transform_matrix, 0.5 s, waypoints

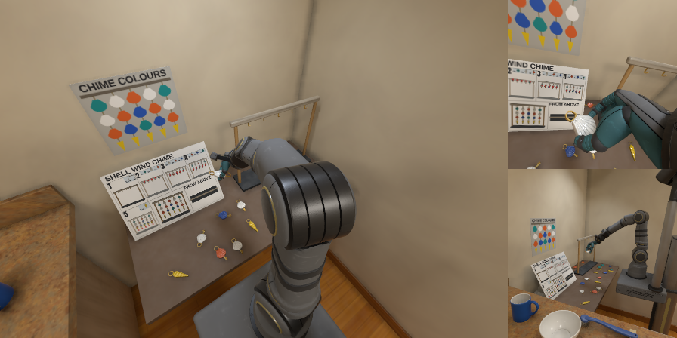R 479 -66 318, 18 45 -88, 85 -52 -9, 24, tips 13 11 104, 13 60 105, 5 37 58. Base. Head -34 45. Camera 7 113 824, 59 -40 -70, -56 -83 0
matrix: 0.494 0.850 0.181 0.479 0.729 -0.519 0.447 -0.066 0.474 -0.089 -0.876 0.318; gripper: 0.024; thumb: 0.013 0.011 0.104; index: 0.013 0.060 0.105; middle: 0.005 0.037 0.058
base: 0.000 0.000 0.000
head: -0.591 0.783

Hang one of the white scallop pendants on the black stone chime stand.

matrix: 0.726 0.403 0.557 0.500 0.300 -0.915 0.271 -0.188 0.618 -0.030 -0.785 0.353; gripper: 0.010; thumb: 0.013 0.016 0.104; index: 0.014 0.055 0.104
